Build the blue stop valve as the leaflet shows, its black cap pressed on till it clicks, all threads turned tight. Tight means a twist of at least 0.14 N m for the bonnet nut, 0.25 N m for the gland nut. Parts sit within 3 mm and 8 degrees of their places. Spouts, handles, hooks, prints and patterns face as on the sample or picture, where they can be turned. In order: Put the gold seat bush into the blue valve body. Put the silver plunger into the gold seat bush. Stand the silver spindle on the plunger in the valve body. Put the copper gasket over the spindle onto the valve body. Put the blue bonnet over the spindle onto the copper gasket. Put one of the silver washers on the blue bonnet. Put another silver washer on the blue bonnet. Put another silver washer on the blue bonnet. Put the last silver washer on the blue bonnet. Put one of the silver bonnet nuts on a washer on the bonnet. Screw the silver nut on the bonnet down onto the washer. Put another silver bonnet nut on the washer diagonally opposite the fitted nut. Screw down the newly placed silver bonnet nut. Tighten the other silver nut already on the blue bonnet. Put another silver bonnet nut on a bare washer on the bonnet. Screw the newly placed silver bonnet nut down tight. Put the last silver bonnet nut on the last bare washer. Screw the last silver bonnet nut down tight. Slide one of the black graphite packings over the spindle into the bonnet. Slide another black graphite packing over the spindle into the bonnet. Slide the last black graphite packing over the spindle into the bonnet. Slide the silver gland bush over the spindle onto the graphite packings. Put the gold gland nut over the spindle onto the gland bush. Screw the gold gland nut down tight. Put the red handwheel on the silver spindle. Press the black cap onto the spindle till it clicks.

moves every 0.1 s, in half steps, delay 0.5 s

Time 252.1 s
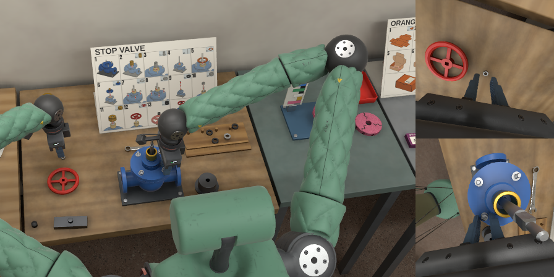C552 R504880510494600498458500591014e621774533 L418904538507600501476500597025e356805433

R503496496500612500500e469458482
R504496498500612500500
R502496498500614500500e459454479
R502496498500612500500
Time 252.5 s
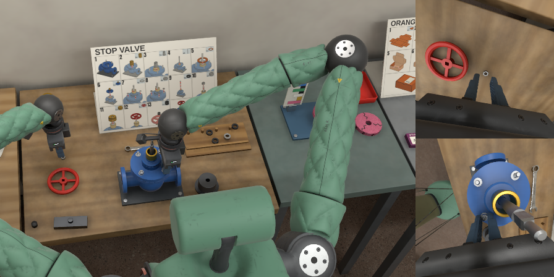C552 R504880510493600500492500600014e619770531 L419903538507600502476500597025e356805433

R502496498500614500500e451454478
R502496498500606500500
R502496500500598500510
R504496499500568500506
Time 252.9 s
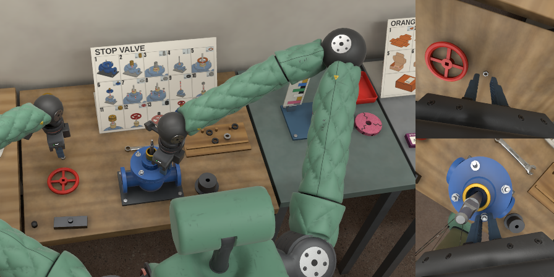C552 R504880509495600505573500569014e614760527 L418903538507600502476500597025e356806433

R504496499500528498500
R504498499502472500500e500516512
R502498498500426500500
R504498498500398500500e534552532
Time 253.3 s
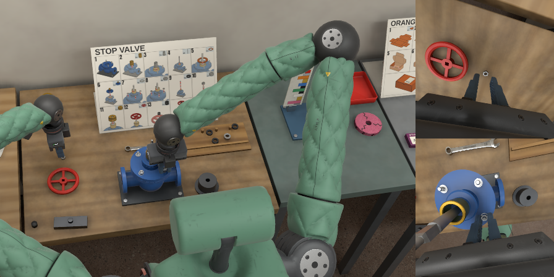C552 R503880509499600507599501511016e605751521 L418904538507600502476500597025e356805433

R504498499500390500500
R504498499500386500500e537558534
R504498499500390500500
R502498500500390500500e528556531
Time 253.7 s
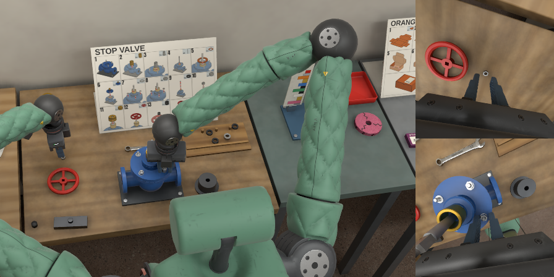C552 R503880509498600507598500522020e607752522 L419904538507600502476500597025e356805434

R502498500500390500500
R502498500500390500500e522556527
R502498500500396502500
R502496500500412502500e510542519
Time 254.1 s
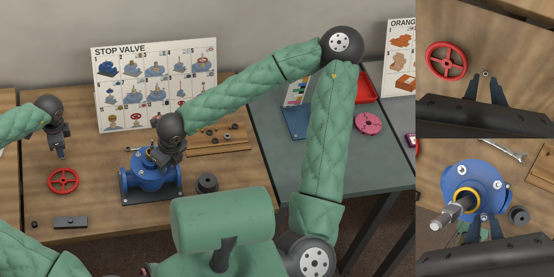C552 R504880509495600504553500585020e615762528 L419903538507600502476500597025e356805433

R502498500500448500500
hold
hold
hold
